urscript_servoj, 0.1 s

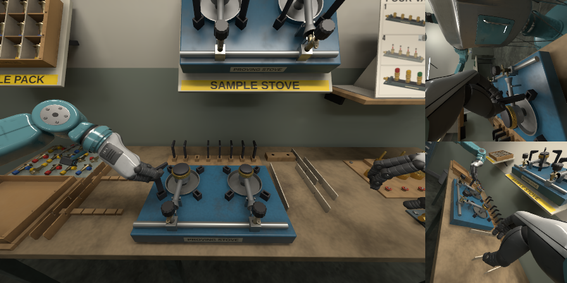R joints 111 106 -79 118 128 -64 -39, 406 -386 183, 18 20 -96, 64 72 27, 45, tips 15 17 124, 22 76 125, 4 77 125. L joints 103 61 -78 108 133 -66 -108, 492 157 155, 45 -46 -76, 71 70 0, 4, tips 16 -35 124, 21 -54 125, 5 -53 125. Torso joints 186. Base. Head 0 33. Camera 212 0 439, 84 0 -54, 0 -100 0
servoj([1.9328, 1.8525, -1.3739, 2.0554, 2.2292, -1.1105, -0.6760]) # right
rq_move(135) # right
set_thumb([0.015, 0.017, 0.124]) # right
set_index([0.022, 0.076, 0.125]) # right
set_middle([0.004, 0.077, 0.125]) # right
servoj([1.7911, 1.0639, -1.3663, 1.8777, 2.3158, -1.1450, -1.8831]) # left
rq_move(246) # left
set_thumb([0.016, -0.035, 0.124]) # left
set_index([0.021, -0.054, 0.125]) # left
set_middle([0.005, -0.053, 0.125]) # left
set_torso([0.186])
set_base([0.000, 0.000, 0.0000])
set_head([0.0003, 0.5708])

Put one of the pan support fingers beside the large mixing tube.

set_thumb([0.015, 0.016, 0.124]) # right
set_middle([0.004, 0.078, 0.125]) # right
servoj([1.7913, 1.0621, -1.3659, 1.8776, 2.3135, -1.1506, -1.8890]) # left
rq_move(255) # left
set_thumb([0.016, -0.043, 0.122]) # left
set_index([0.020, -0.049, 0.123]) # left
set_middle([0.005, -0.049, 0.123]) # left
set_base([0.000, 0.000, 0.0001])
set_head([-0.0018, 0.5722])
